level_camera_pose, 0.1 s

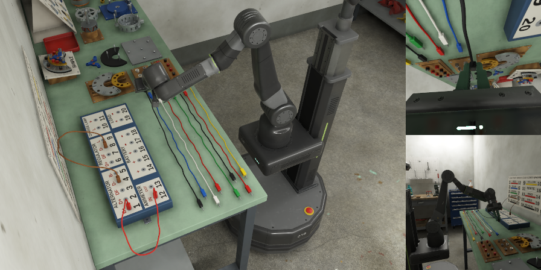R -245 1049 1212, -31 76 57, -92 -8 -39, 11. Base. Camera 1146, -1 74 67, 100 1 0
R439762553469576557408492461011 B500500500

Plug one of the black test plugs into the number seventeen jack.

R438751551471584547405480477000
